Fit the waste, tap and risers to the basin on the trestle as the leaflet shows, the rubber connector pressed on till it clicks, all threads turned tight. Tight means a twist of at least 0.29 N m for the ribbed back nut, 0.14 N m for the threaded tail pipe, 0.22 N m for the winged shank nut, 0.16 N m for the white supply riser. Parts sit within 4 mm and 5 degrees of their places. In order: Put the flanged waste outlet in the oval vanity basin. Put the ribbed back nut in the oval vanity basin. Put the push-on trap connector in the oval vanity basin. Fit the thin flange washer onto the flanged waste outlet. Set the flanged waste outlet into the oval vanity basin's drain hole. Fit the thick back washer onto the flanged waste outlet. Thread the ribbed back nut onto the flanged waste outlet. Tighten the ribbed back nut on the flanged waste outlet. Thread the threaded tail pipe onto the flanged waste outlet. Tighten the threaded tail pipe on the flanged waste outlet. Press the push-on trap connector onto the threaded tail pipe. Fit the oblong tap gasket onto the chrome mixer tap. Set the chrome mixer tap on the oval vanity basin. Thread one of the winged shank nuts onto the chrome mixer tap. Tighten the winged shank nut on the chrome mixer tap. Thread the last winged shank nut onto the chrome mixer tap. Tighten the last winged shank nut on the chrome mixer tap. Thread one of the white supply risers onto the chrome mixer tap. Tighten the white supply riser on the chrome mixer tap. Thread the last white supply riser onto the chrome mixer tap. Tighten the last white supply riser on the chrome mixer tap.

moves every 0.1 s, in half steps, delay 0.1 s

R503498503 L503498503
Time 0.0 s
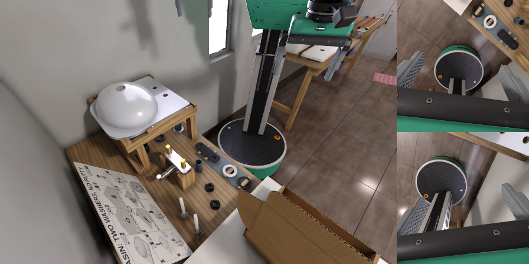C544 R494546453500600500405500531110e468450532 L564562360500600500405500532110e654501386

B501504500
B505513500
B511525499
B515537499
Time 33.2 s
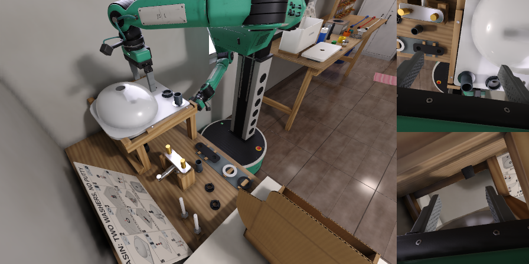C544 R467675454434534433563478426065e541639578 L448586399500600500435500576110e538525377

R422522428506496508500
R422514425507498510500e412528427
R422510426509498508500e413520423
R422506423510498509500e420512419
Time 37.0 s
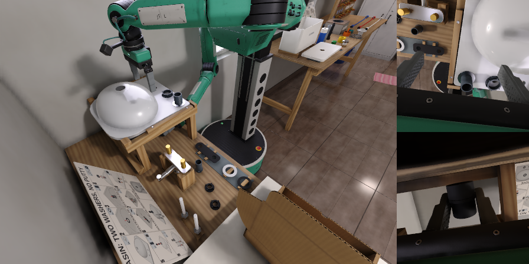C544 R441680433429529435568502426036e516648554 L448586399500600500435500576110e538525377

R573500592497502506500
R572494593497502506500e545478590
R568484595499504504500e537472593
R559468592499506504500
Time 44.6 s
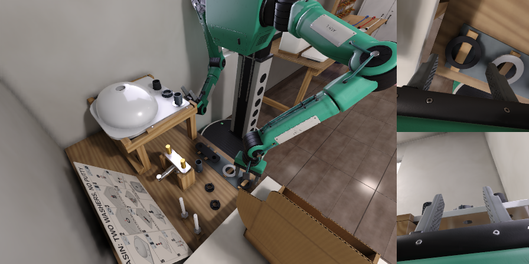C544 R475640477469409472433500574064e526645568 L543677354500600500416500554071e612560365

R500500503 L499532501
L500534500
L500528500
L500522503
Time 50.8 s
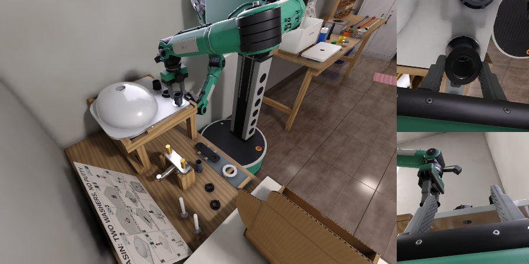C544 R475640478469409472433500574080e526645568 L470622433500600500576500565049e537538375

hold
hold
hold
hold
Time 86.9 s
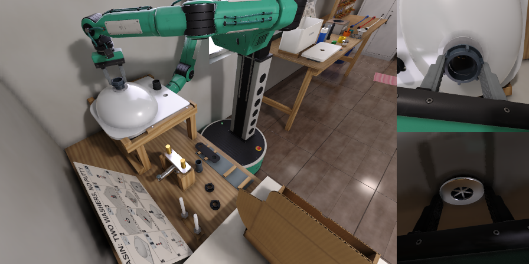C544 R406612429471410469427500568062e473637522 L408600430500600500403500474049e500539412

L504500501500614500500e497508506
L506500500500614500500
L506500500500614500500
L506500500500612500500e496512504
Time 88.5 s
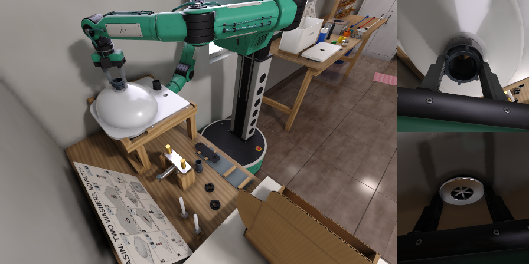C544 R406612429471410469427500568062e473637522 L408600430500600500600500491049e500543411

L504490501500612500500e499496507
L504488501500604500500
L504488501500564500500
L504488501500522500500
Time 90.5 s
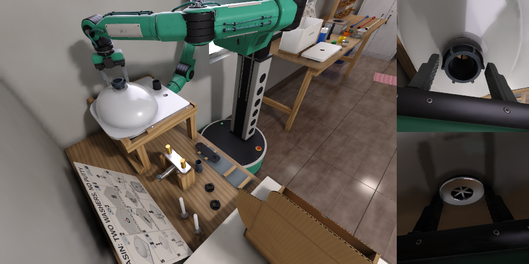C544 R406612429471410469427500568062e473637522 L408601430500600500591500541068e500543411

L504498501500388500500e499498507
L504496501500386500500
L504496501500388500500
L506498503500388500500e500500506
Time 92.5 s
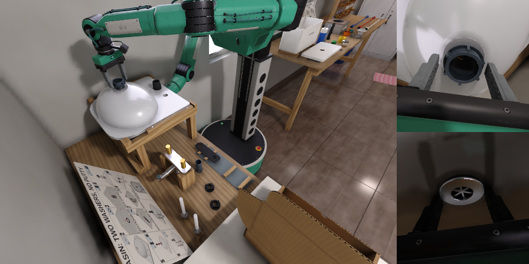C544 R406612429471410469427500568062e473637522 L408601430500600499451499413068e500538412

hold
hold
L504496498
hold
hold
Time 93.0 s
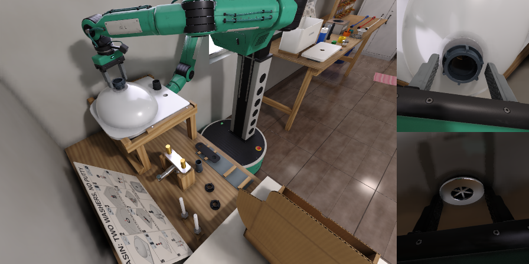C544 R406612429471410469427500568062e473637522 L408601429500600499451499413068e500537412

hold
L504496501501500501476
hold
L506498500500500500500
hold
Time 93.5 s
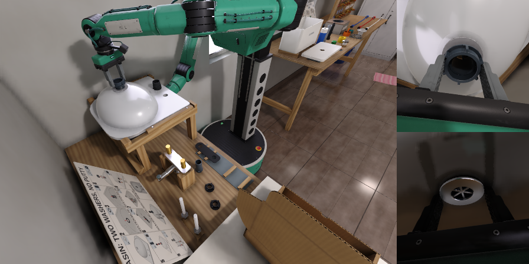C544 R406612429471410469427500568062e473637522 L408600429500600500451500413050e500538412

L506498500500526500500
L506498500500572500500
L506498500500602500500e496510504
L506498500500612500500
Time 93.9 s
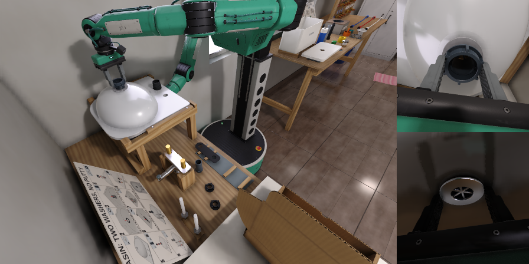C544 R406612429471410469427500568062e473637522 L408600429500600500430500429050e500538411

L506498500499614499500
L506498500499614499500e495510509
L506498500500612500500
L506498500500612500500
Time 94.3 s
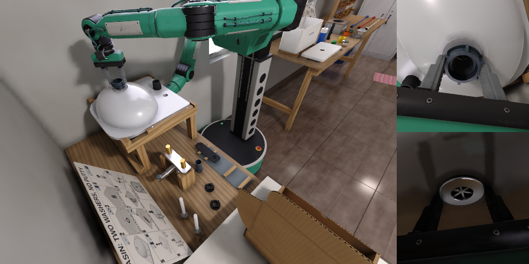C544 R406612429471410469427500568062e473637522 L408601429500600500400500508050e500540411

L506498500499614499500e493506510
L506498500499612499500
L506498500499612499500
L507500498499612499500e496508507
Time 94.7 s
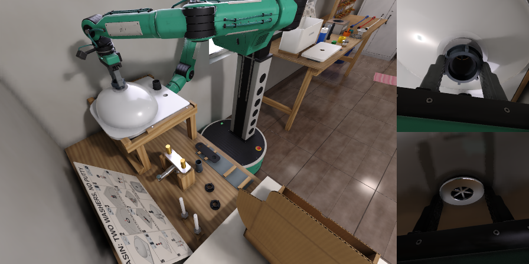C544 R406612429471410469427500568062e473637522 L408601429500600500441500581050e500541411

L507500498499614499500
L507500498499614499500
L507500498500612500500e495508506
L507500498500612500500
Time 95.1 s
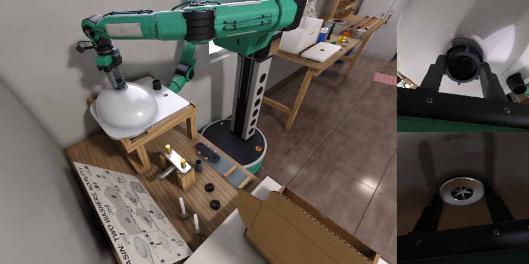C544 R407612429471410469427500568062e473637522 L408601430500600500525500597050e500542411

L504500498497614500500
L504500498499612501500e493506507
L504500498499612501500
L504500498499614501500
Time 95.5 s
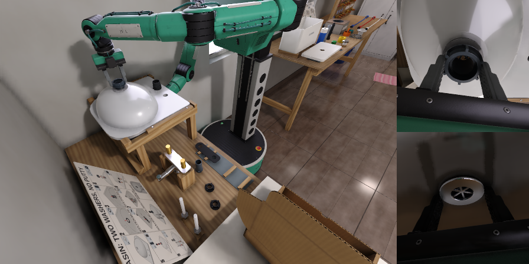C544 R407612429471410469427500568062e473637522 L408601430500600501590500544050e500543411

L504498498499612501500e496506504
L504498498499612501500
L504498498499614501500e496506504
L504498498500614500500
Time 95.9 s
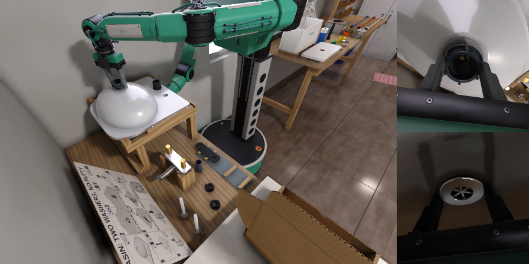C544 R407612429471410469427500568062e473637522 L408601429500600500591500459050e500544411

L504498498500588500500
L504498498499540501500
Le499496504
hold
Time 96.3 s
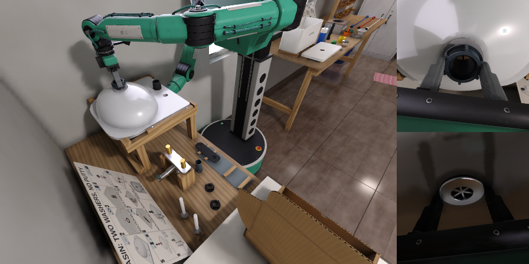C544 R407612429471410469427500568062e473636522 L408601429500600500551500414050e500545411

hold
hold
L504498498500500500518
hold
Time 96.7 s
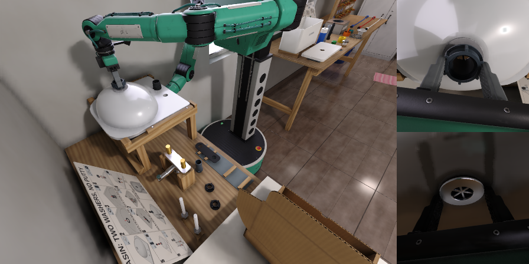C544 R406612429471410469427500568062e473637522 L408601429500600500551500414050e500544411

hold
hold
L504496504499472501500
L504496501500426500500
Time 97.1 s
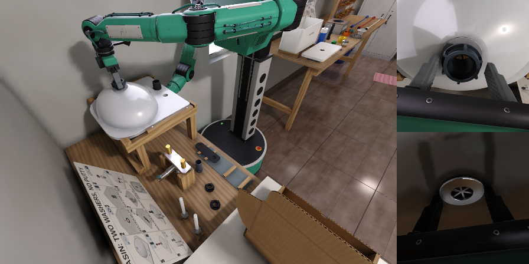C544 R406612429471410469427500568062e473637522 L408601429500600500553500415068e500544411

L504496501500398500500e495502509
L504498501500390500500
L504496501500386500500e495496509
L504496501500386500500
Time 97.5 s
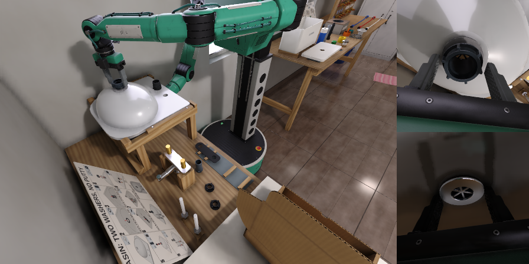C544 R406612429471410469427500568062e473637522 L408601429500600500597500477068e500544411

L503496503499388501500
L504498501500388500500e496502507
L504496501500386500500
L504496501500388500500
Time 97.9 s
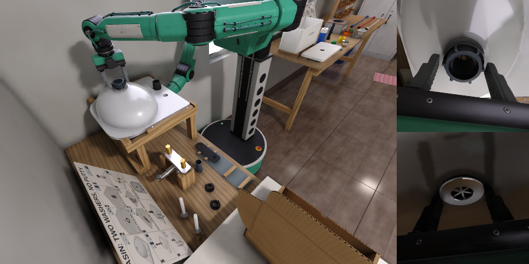C544 R407612429471410469427500568062e473637522 L408601429500600500580500560068e500543411

L506498503500388500500e496498507
L507498501500386500500
L504496501500388500500
L504498501500388500500e495502509
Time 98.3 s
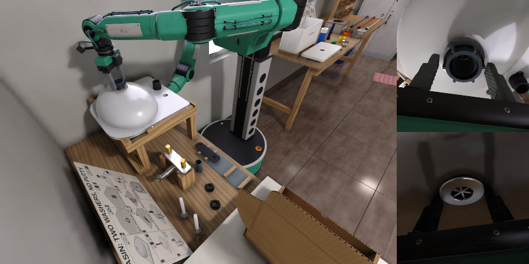C544 R406612429471410469427500568062e473637522 L409601429500600500506500600068e500542411

L504498501500386500500
L504496501499386501500
L504496501499388501500e497498506
L504498501500388500500
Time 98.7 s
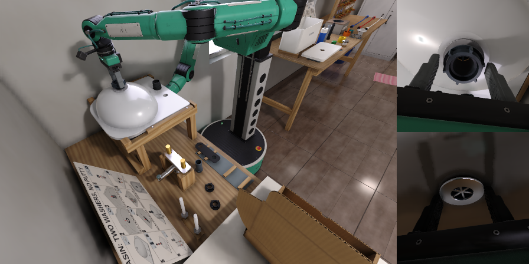C544 R406612429471410469427500568062e473637522 L408601429500600499427500569068e500542411

L504498501501388501500e493498507
L504496504501388501500
L504494501499388501500
L504496501500388500500e495498509
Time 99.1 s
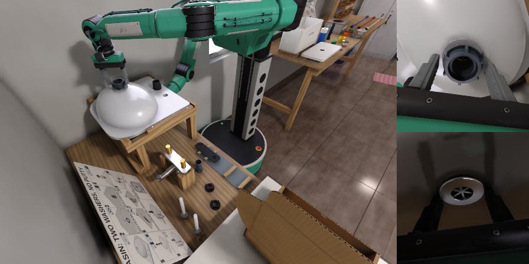C544 R407612429471410469427500568062e473637522 L408601429500600500401500489068e500540411

L504498501500386500500
L504496501499386501500
L506498503499414501500e499498504
L504498501500460500500
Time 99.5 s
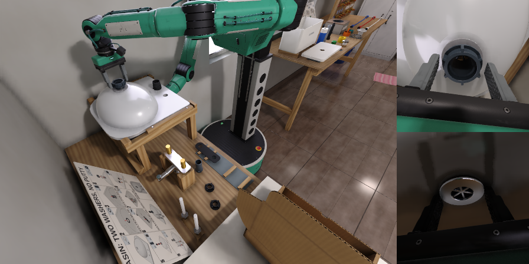C544 R406612429471410469427500568062e473637522 L408601429500600500443500418068e500539412

hold
hold
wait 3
L504496504
hold
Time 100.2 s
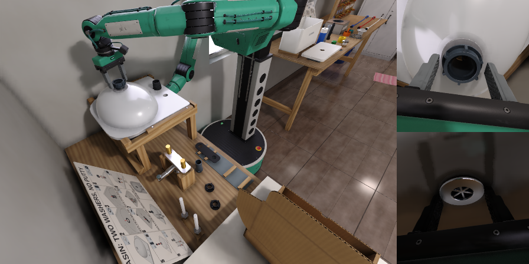C544 R406612429471410469427500568062e473637522 L408601429500600500451500413068e500538412

hold
L504498501
hold
L504498501500500500476
hold
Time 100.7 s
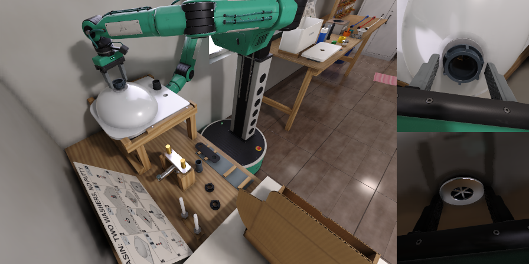C544 R406612429471410469427500568062e473637522 L408601429500600500451500413066e500538412

hold
hold
L506496503500508500500
L506496503500548500500
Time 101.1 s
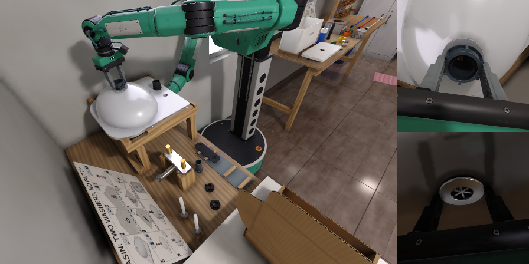C544 R406612429471410469427500568062e473637522 L408601429500600500450500413050e500538412

L504496501501592501500
L504498501500610500500e499510504
L504498501500612500500
L504498501500612500500
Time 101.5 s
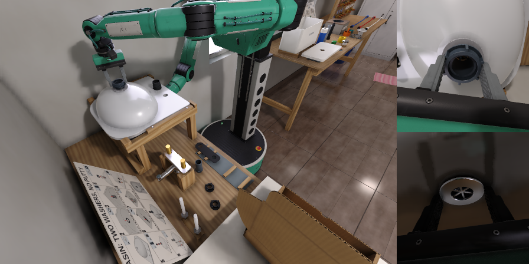C544 R406612429471410469427500568062e473637522 L408602429500600499407500465050e500540412

L504496501500612500500e499508504
L504496501500614500500
L504496501500614500500
L504496501500612500500e497506506
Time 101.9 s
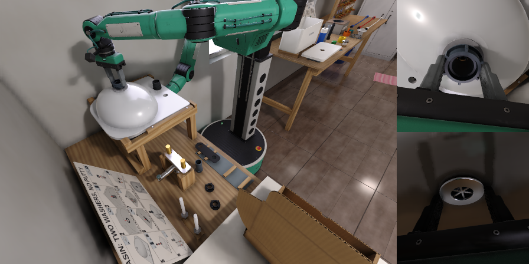C544 R406612429471410469427500568062e473637522 L408602429500600500413500549050e500541411

L504496501500612500500
L504496501500614500500
L504496501500614500500e497508506
L504496501500612500500
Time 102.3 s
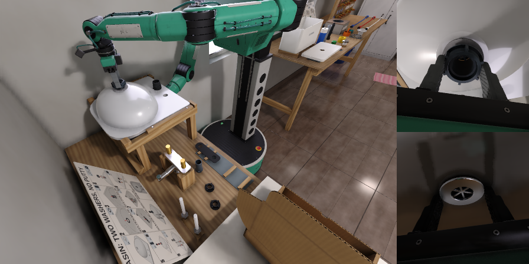C544 R407612429471410469427500568062e473637522 L408602429500600500481500598050e500542411

L504496501500612500500e495502509
L504496501500614500500
L504496501500612500500
L504496501500612500500
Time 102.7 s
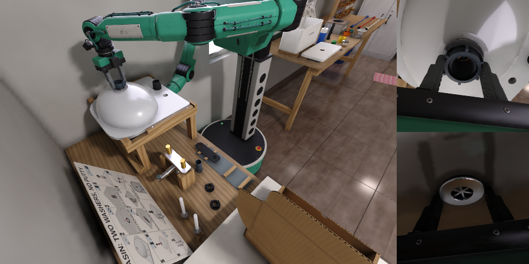C544 R407612429471410469427500568062e473637522 L408602429500600500563500577050e500543411

L504496501499614501500e499502504
L504496501499614501500
L504496501500612500500
L504496501500612500500e496504507
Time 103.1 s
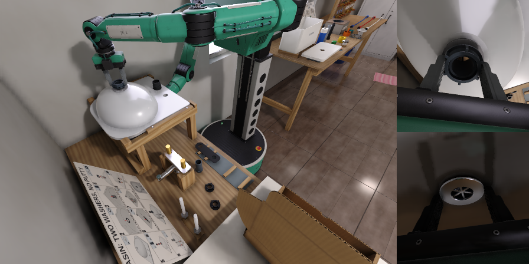C544 R406612429471410469427500568062e473637522 L408602429500600500599500512050e500544411

L504496501500614500500
L504496501500614500500
L504496501499604501500e500504503
L504496501499564501500
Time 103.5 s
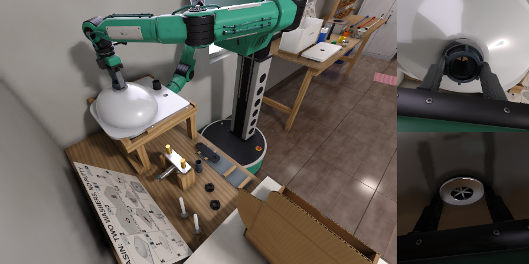C544 R406612429471410469427500568062e473637522 L408602429500600500566500425050e500545411

L504496501500522500500
hold
hold
L504496501500500500518
hold
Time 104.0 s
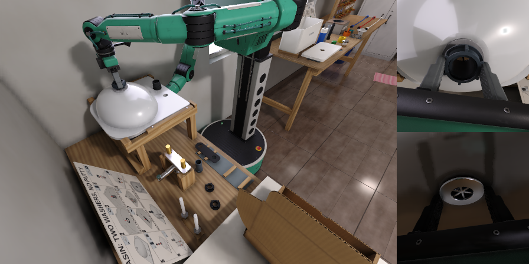C544 R406612429471410469427500568062e473637522 L408602429500600500551500414050e500544411

hold
hold
L504498501499492501500
L504498501499452501500
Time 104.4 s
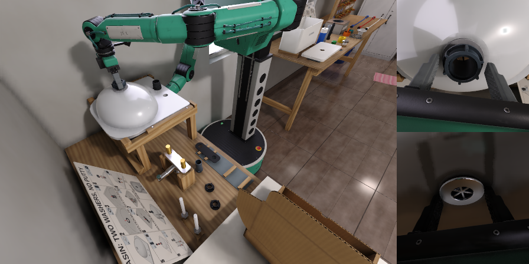C544 R406612429471410469427500568062e473637522 L408602429500600500551500414068e500544411

L506498500500408500500e497504506
L504498501500390500500
L504496501500388500500e499496507
L506496503501388501500
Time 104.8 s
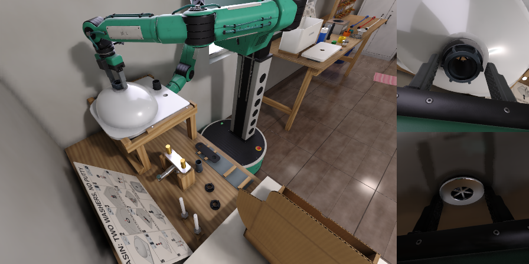C544 R406612429471410469427500568062e473637522 L408602429500600500590500457068e500545411

L504496501499388501500
L504498501500388500500e495500509
L504496501500386500500
L504496501500386500500
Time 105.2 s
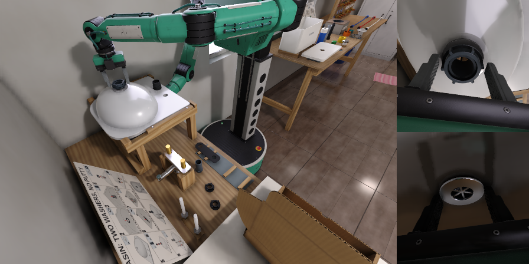C544 R406612429471410469427500568062e473637522 L408603430500600500591500541068e500543411

L504498501500388500500e495502509
L504496501500388500500
L504494501500386500500
L506498503500388500500e496500507
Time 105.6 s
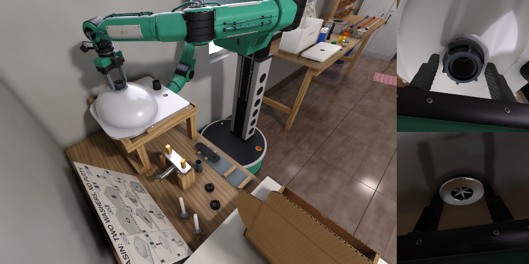C544 R406612429471410469427500568062e473637522 L408602429500600500527500596068e500543411

L504498501499388501500
L504496501499388501500
L504498501501386501500e493498507
L504498501501386501500
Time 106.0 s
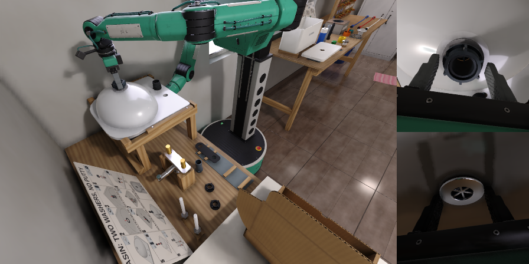C544 R406612429471410469427500568062e473637522 L408602430500600499444501583068e500542411

L504496501500388500500
L504496501500388500500e495502509
L504496501499388501500
L504496501499386501500e496496507
